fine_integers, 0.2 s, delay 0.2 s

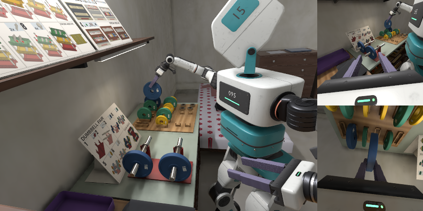R 347 -720 275, 54 -34 -77, 52 85 0, 24. L 325 284 285, 36 -88 -31, -93 -38 0, 64. Base. Camera 638 640 695, -22 -89 -40, -96 28 -10
34744,-71987,27514,6641,23736,-2455,2390,32507,28408,28525,17568,-11766,12793,6381,0,0,0

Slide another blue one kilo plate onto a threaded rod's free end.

38199,-62107,25978,6801,24867,-2073,993,32478,28507,28478,17554,-11754,12802,6381,-4,-6,-4
